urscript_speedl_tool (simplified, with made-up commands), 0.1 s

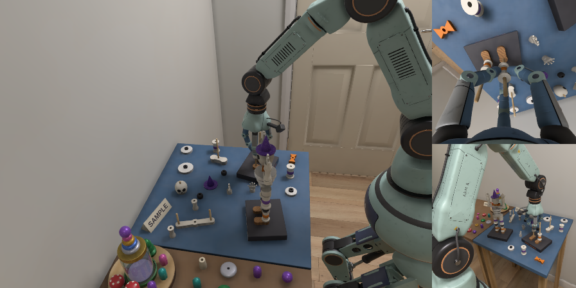R 82 639 836, -2 100 -2, -95 -3 -31, 12, tips 0 -14 146, 13 7 147, -12 7 146. Base. Camera 1549, -5 59 81, 100 8 0

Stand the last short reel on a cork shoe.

speedl(in_tool([0.000, -0.005, 0.106, 0.00, 0.00, 0.00]), a=5)
rq_move(255)
set_thumb([0.000, 0.000, 0.000])
set_index([0.000, 0.000, 0.000])
set_middle([0.000, 0.000, 0.000])
set_base([0.000, 0.000, 0.00])
